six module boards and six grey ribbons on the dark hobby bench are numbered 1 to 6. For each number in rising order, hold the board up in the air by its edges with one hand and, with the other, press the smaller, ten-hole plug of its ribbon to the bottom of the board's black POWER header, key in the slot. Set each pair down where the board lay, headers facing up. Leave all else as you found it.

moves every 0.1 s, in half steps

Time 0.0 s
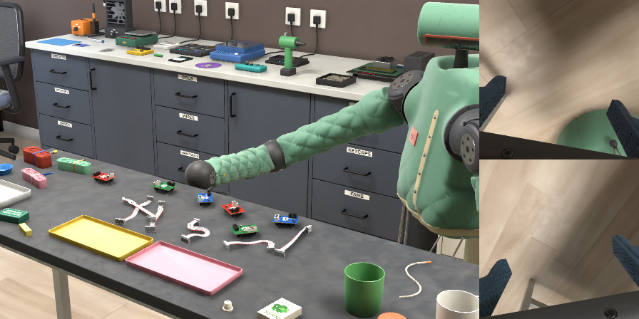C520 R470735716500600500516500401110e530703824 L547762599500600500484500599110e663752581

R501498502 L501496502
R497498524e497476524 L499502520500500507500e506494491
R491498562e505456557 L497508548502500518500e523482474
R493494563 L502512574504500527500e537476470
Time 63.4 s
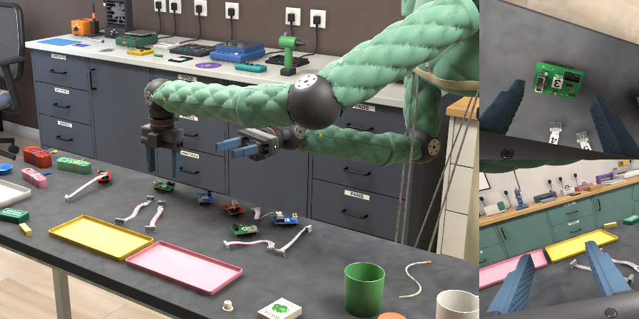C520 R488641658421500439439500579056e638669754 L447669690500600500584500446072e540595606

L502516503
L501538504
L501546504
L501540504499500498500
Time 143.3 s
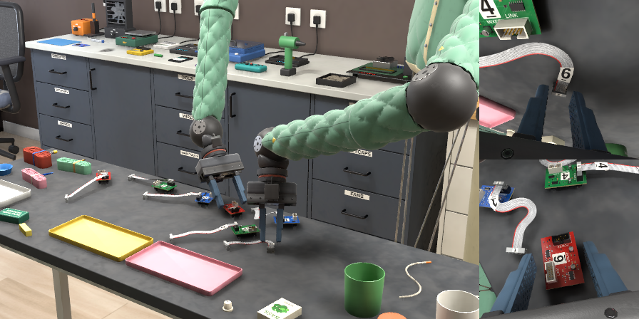C520 R493675652532567433410500457052e499536760 L515676601496585448600500493024e586575539

R510516483 L503518493493502500500
R507506493
R503498501500500500460 L501496502500500500476
R502496503500500500460
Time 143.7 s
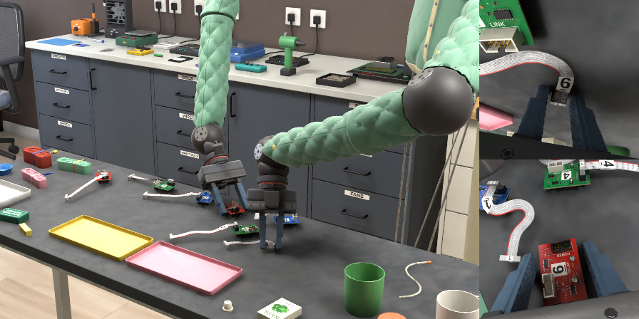C520 R495679648533567433410500456052e499538757 L515679599495583445600500492021e585577540

R502496503500500500460
R501496502500502500490 L501498502
R501486502500502500490 L497488499
R502464503500500500490e499486496 L490464500
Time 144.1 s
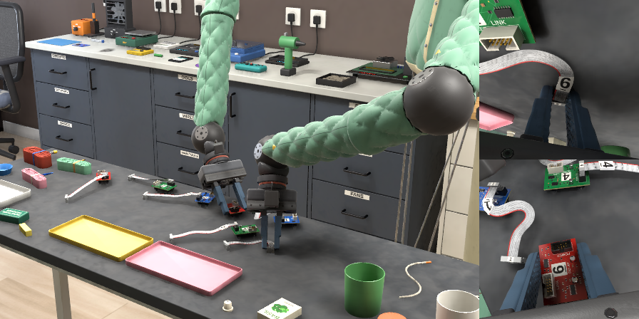C520 R495678648532567433410501457039e499538757 L514679599495583445600500492016e585576540

R499444503501506502500 L483440500e488474496
R498438504506522501500 L480426499e484468499
R495438503508540502500 L476418500e486464497
R491448504510558500500 L477420499
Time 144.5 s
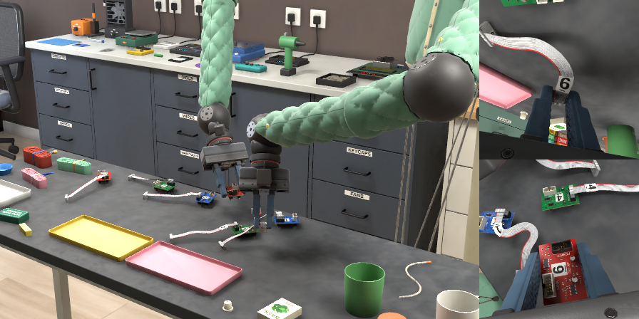C520 R494666649520570431404501473039e499527765 L509664599495583445600500491016e584569537

R489454505510568500500 L476418497
R491456508511572502500 L473416496
R492456510507572503500 L475424503500494500500
R490454510501570504500e520636593 L475436510503484505500
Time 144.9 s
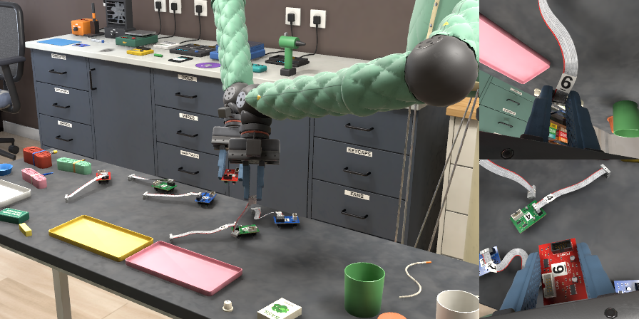C520 R492656650484575436403501525039e500540788 L504647598496584445600500493016e584562536

R486452512493572507500e525632561 L473448521508470509500
R488450511490572510500e523612526 L474468537516450513500
R488454508488568511500e517590500 L474482550520436515500
R488460504490554510500e507554478 L471486554523432516500
